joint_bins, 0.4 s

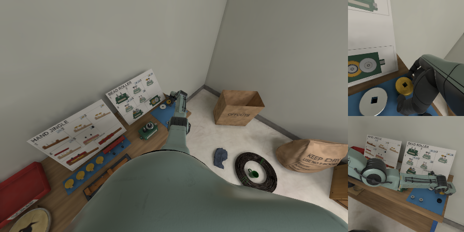R joints 18 44 33 29 -44 -11, 828 -129 9, 9 37 -93, 97 -25 -1, 38, tips 20 17 138, 20 95 139, 8 53 89, -13 48 80. Torso joints 679. Camera 99 -15 842, 55 -12 -82, -21 -98 0

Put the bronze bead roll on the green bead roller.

127 130 121 130 133 125 66 129 132 123 129 125 125 128 128 128 128 128 128 128
